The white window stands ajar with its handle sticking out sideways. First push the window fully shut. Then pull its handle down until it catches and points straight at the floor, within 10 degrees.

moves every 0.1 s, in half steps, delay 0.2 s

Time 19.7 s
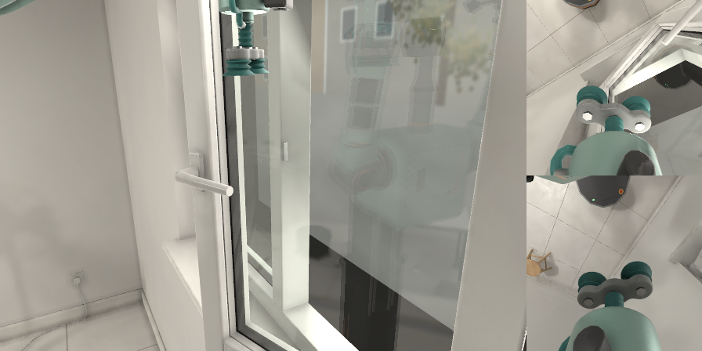C517 R438503258500600501531499595040e379489211 L495503355500600500530500595040e425492329

hold
L495502504507494501500
L489504510518484500500
L480510518527476500500
L475514526529472500500
L471516532529472500500
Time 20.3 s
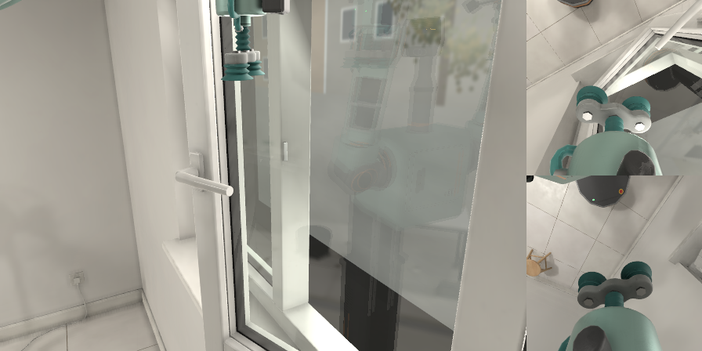C517 R438503259500600501531499595040e379489211 L492505358499599513519488597040e423492323

L470518534526474499500
L471520536524476495500
L472520538522476494500
L471518536520478490500
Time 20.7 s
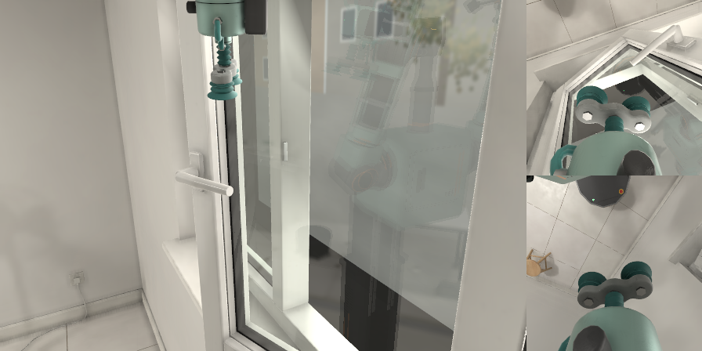C517 R438503258500600501531499595040e379489211 L487508364498596528502472596040e420492312

L471520536519478489500
L471520536516478488500
L471520536513480485500
L473518537512482483500
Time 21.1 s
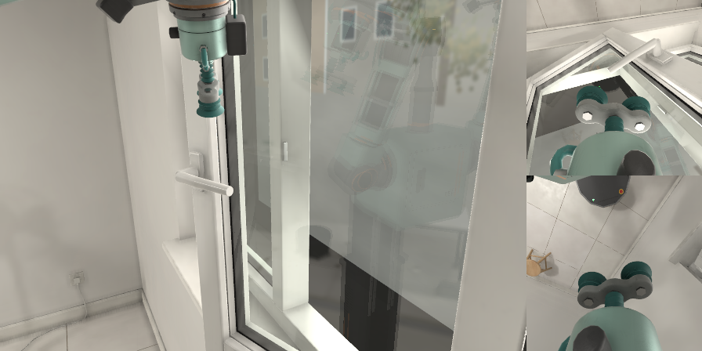C517 R438503258500600501531499595040e379489211 L481512372499592540484461591040e416492307

L475520541511480481500e469494495
L475520541508482480500e476498487
L477520540505484478500e479500484
L476518538500486473500e484502485
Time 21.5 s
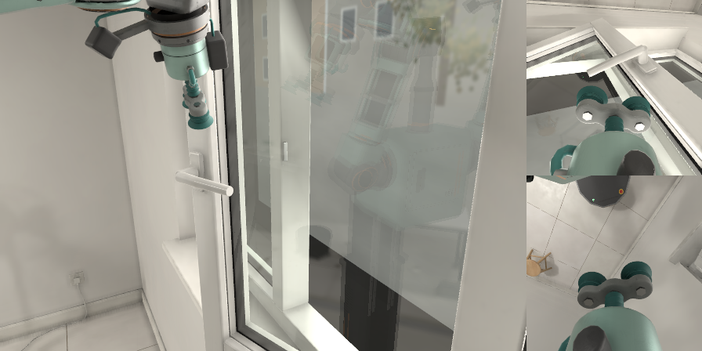C517 R438503259500600501531499595040e379489211 L475517381506588547465458584040e410491306

L474518539496490469500e486500489
L474518539493494463500e484500494
L474518539493498461500e485498501
L474518539494502459500e487498504
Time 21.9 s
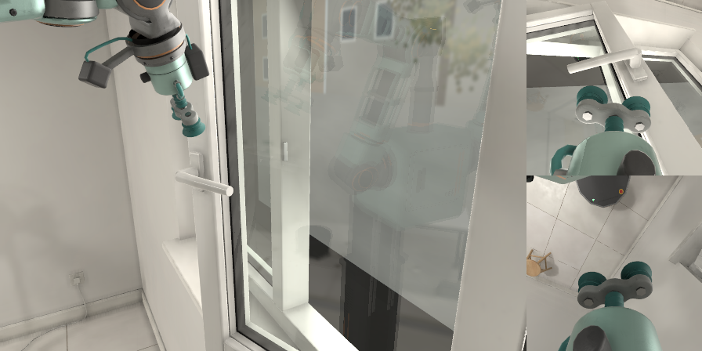C517 R438503258500600501531499595040e379489211 L471521388520586546452468582040e407491304

L475518536496504460500e489496505
L476518534499504461500e490498503
L478518533503504461500e493498503
L483516530508504461500e501500502
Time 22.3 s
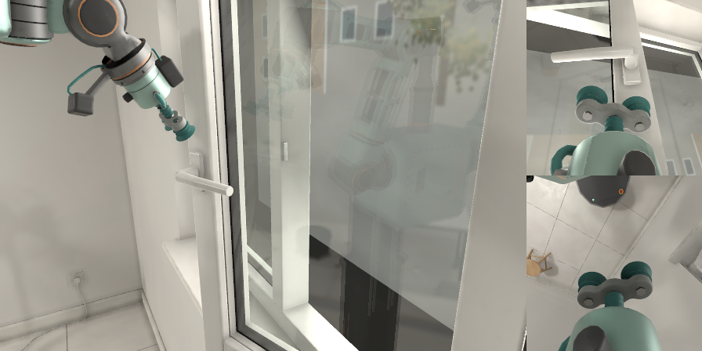C517 R438503258500600501531499595040e379489211 L466525396545578543446485583040e405490305

L490514529511502464500e513502500
L496512524514500464500e525504497
L502508519516498464500e535506494
L504502509511498472500e531506494
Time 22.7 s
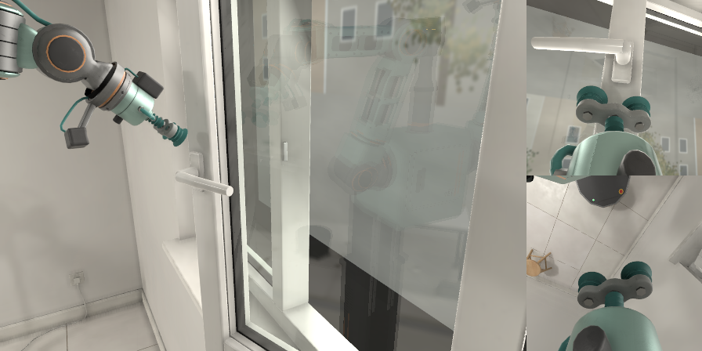C517 R437503258500600501531499595040e379489211 L463528403566557548445494583040e407491305

L502498504505498487500
L500498500
hold
hold
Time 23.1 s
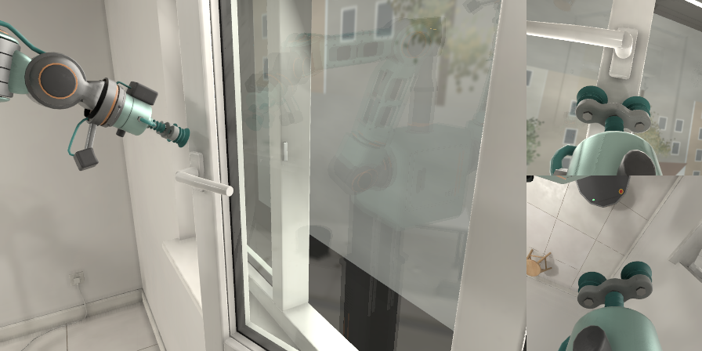C517 R438503258500600501531499595040e379489211 L464528403571549551443497582040e411491304

L507500505505498496500e515504499
L518500514511496486500e538508500
L525500519515494480500e553512504
L527500520516492477500e560516505
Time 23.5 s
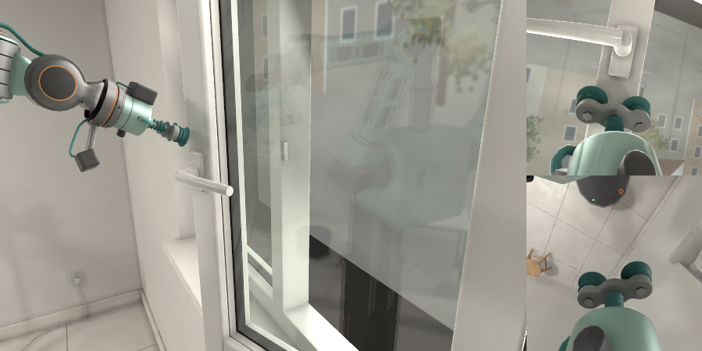C517 R437503258500600501531499595040e379489211 L466528405573542554441497581040e415492304

L527498525516492477500e564518509
L530500530517494476500e569520520
L533500535517496476500e559518531
L537502540516498477500e548512539
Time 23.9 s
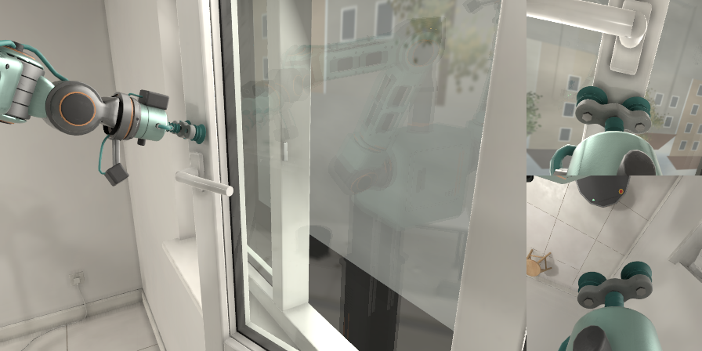C517 R438503258500600501531499595040e379489211 L472528410575523562437497578040e428496306

L543502544512502479500e537508549
L549502547509504482500
L553502546509506487500
L554500543506508490500
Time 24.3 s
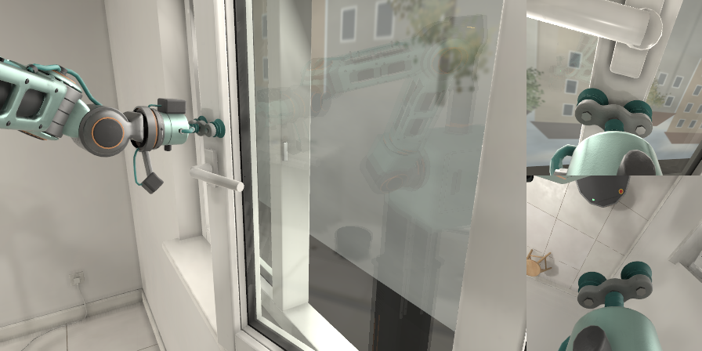C517 R437503258500600501531499595040e379489211 L479528418578508563437500578040e436498316

L552500539505510493500
L549500537504510494500
L546500531502510495500
L542500527501510497500
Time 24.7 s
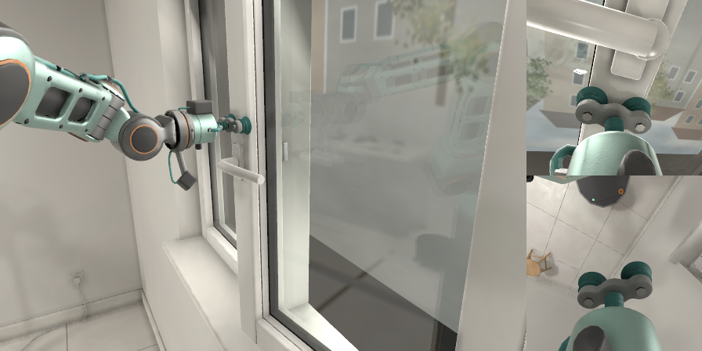C517 R438503258500600501531499595040e379489211 L491528428582501557443500582040e441499327

L537500522502510499500
L534500519502510499500
L530500517500508500500
L525500515500508500500
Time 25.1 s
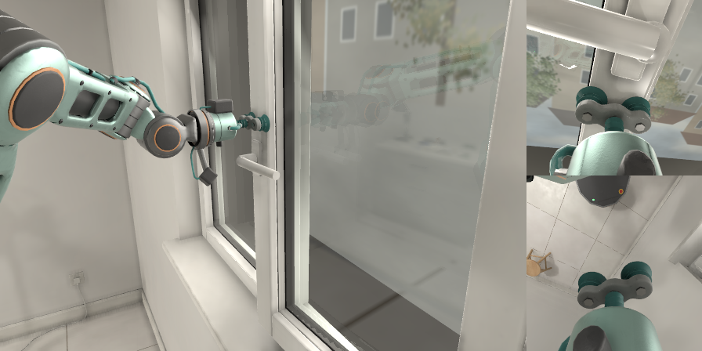C517 R438503258500600501531499595040e379489211 L499528432586500551449500586040e442501336

L519500511500506500500e510508520
L515500508500504500500
L514500506
L512498506500502500500
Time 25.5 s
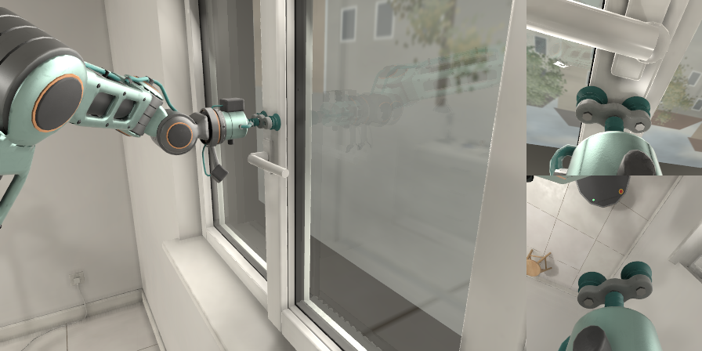C517 R438503258500600501531499595040e379489211 L503528434588500548452500588040e444502340

L509498505
L509500505
L509502505
L511500504501498497500
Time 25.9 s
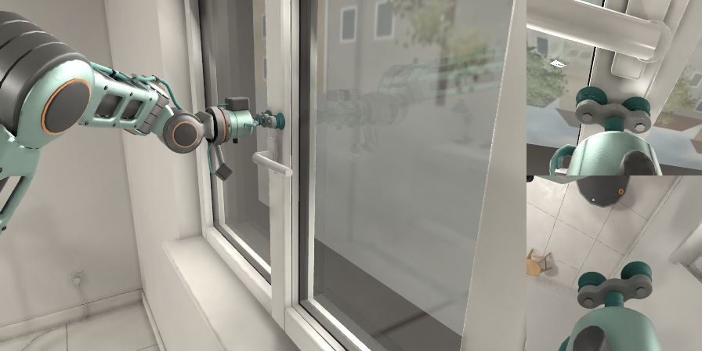C517 R438503258500600501531499595040e379489211 L505528436588500547453500588040e444503342

L508500503
hold
hold
L487502486501504502500
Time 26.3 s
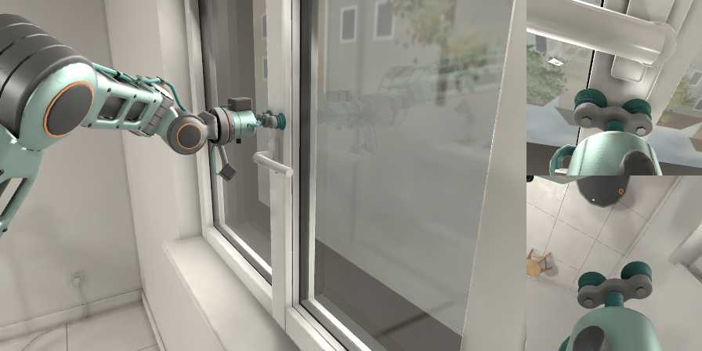C517 R437503258500600501531499595040e379489211 L506528436588499548452500588040e445504342

L474502468499506503500
L478502444499504503500
L494500423
L513504407e512502414
L528512402e521514406
